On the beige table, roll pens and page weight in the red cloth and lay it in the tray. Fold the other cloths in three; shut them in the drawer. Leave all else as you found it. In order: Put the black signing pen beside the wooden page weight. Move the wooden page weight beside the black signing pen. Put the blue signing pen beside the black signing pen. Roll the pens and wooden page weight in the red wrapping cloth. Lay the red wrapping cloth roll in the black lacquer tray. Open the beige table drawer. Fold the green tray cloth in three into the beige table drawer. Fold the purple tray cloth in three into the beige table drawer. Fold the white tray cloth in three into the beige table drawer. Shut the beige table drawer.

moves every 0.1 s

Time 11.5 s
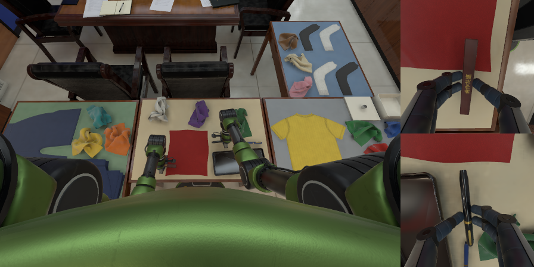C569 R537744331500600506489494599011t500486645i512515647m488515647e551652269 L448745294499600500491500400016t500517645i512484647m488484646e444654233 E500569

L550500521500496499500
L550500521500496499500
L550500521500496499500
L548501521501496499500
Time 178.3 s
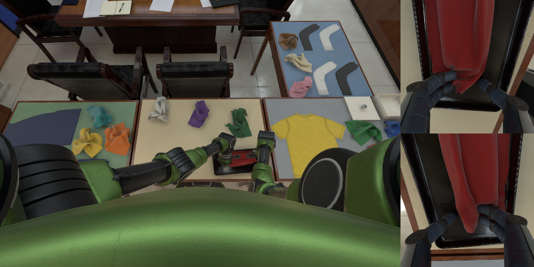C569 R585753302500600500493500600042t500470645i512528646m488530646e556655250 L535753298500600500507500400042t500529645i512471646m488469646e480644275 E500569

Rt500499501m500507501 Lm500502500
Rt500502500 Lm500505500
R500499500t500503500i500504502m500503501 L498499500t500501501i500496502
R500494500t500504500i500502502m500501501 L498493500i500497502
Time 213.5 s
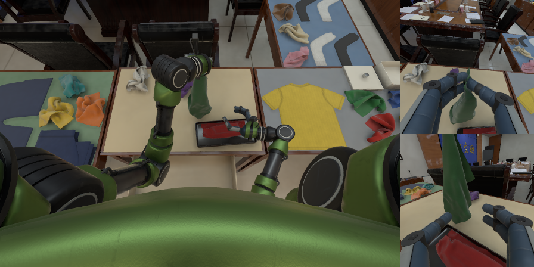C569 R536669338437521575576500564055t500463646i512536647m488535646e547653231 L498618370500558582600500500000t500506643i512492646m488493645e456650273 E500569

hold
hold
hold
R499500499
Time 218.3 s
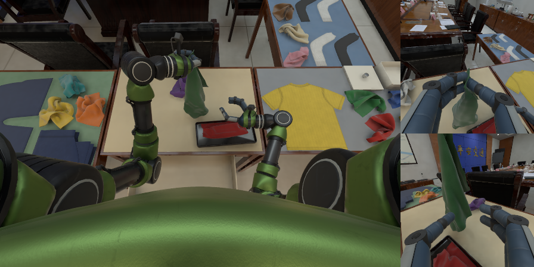C569 R531663347428516567568500573045t500469646i512530647m488530646e553655242 L491614368530550581594499465000t500506643i512492646m488493645e449651273 E500569

R494491510501497501500 L491495496503512499500
R494492509501496501500 L492495496502512499500
R494492509501496501500 L492495496502511500500
L494497498502508500500
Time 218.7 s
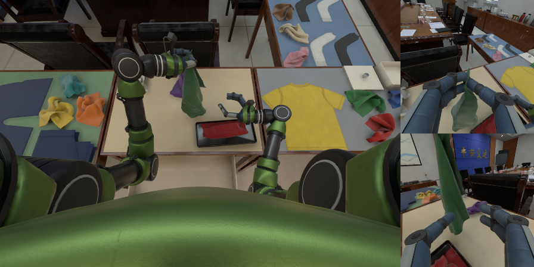C569 R529660351425515564565500576045t500469646i512530647m488530646e555655246 L489612367541548577588499453000t500506643i512492646m488493645e447650275 E500569

R497496503
hold
hold
hold
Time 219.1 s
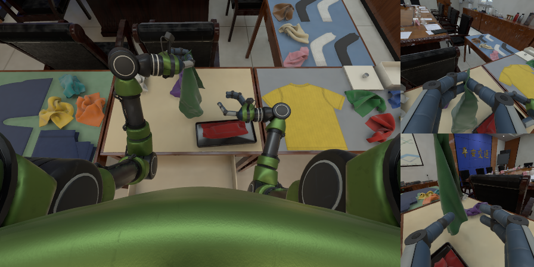C569 R528659352424514564564500577045t500469646i512530647m488530646e555655248 L488612367544547576587500450000t500506643i512492646m488493645e446650276 E500569

hold
L500499499
hold
hold
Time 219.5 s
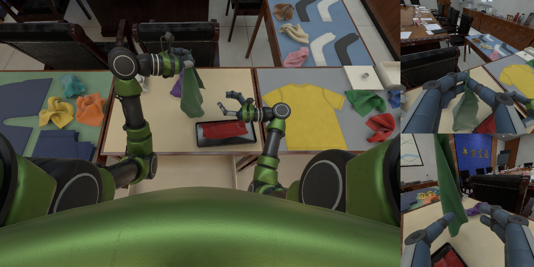C569 R528659352424514564564500577045t500469646i512530647m488530646e555655248 L488612367544547576587500450000t500506643i512492646m488493645e446650276 E500569

hold
hold
hold
L500499499
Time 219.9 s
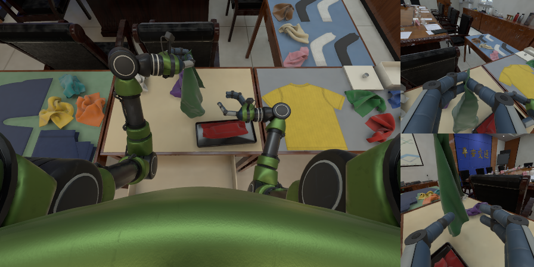C569 R528659352424514564564500577045t500469646i512530647m488530646e555655248 L488612367544547576587500450000t500506643i512492646m488493645e446650276 E500569

hold
hold
hold
hold
hold
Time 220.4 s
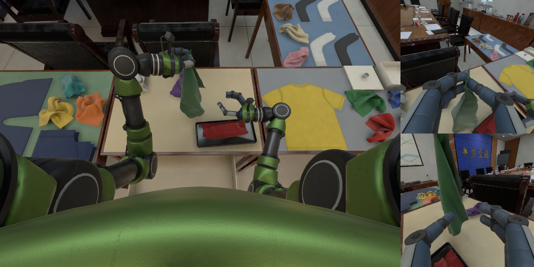C569 R528659352424514564564500577045t500469646i512530647m488530646e555655248 L488612367544547576587500450000t500506643i512492646m488493645e446650276 E500569

hold
hold
hold
hold
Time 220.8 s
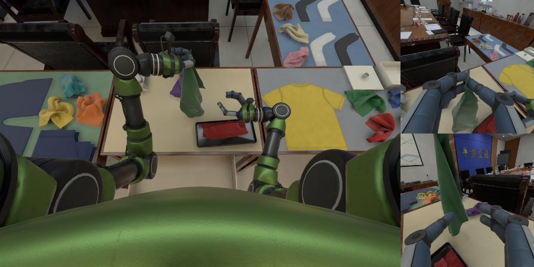C569 R528659352424514564564500577045t500469646i512530647m488530646e555655248 L488612367544547576587500450000t500506643i512492646m488493645e446650276 E500569

hold
hold
hold
hold
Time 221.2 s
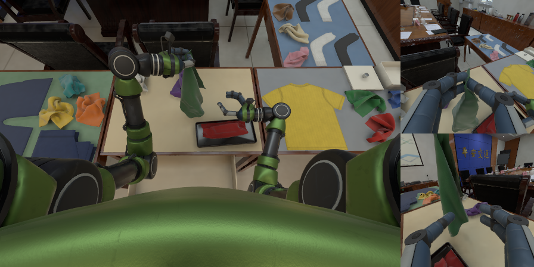C569 R528659352424514564564500577045t500469646i512530647m488530646e555655248 L488612367544547576587500450000t500506643i512492646m488493645e446650276 E500569

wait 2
R491499506502497502500t500506500i500495500m500495500
R482498513503494505500
R474498519504491506500t500506500i500495500m500495500
R471497521505490507500t500502499i500499500m500499500
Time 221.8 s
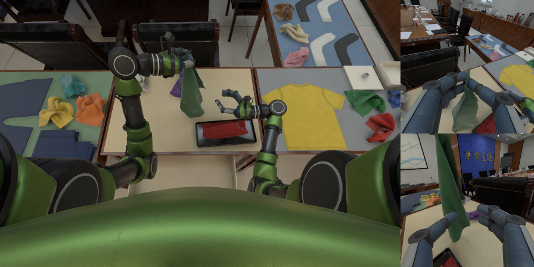C569 R523659355420510560560500580035t500474646i512526647m488526646e556655252 L488612367544547577587500450000t500506643i512492646m488493645e446650276 E500569

R471497522505490507500t500505498i500497499m500497499
R471497521505490506500t500501500i500498500m500498500
R473498518503493504500t500504500i500497500m500497500
R476498514t500507498i500494499m500495499
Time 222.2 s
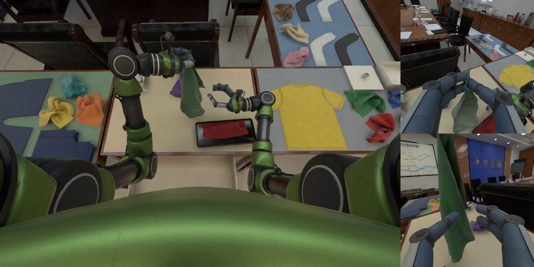C569 R514658362414501551551500586029t500477645i512523646m488523646e558653263 L488612367544547576587500450000t500506643i512492646m488493645e446650276 E500569

R478499512t500499500i500499500m500499500
R479499511t500496501i500501501m500501501
R479499511m500502501
R480499510
